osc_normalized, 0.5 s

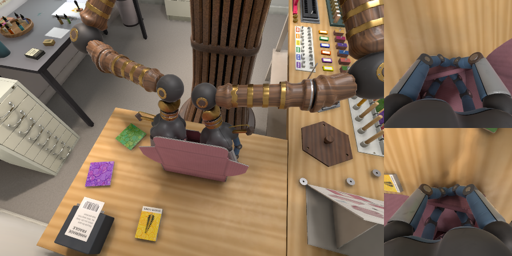R 583 -105 34, 31 -8 -95, -68 67 -29, 9, tips 0 -10 175, 9 -1 173, -4 19 169, -14 8 172. L 571 128 31, 31 38 -87, 65 59 49, 15, tips 0 18 174, 10 6 171, -6 -17 166, -16 -5 171. Base. Camera 863 107 728, -50 -18 -85, -26 97 -5

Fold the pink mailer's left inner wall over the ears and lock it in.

[-0.006, -0.002, 0.022, 0.041, 0.043, 0.020, 0.92, 0.000, -0.159, 0.120, 0.213, -0.031, 0.176, -0.025, 0.107, 0.063, -0.194, 0.119, 0.163, -0.011, 0.002, 0.040, -0.176, 0.033, 0.033, 0.86, 0.000, 0.144, 0.092, 0.175, 0.043, 0.137, -0.033, -0.080, 0.043, -0.196, -0.034, 0.136, 0.000, 0.000, 0.000]
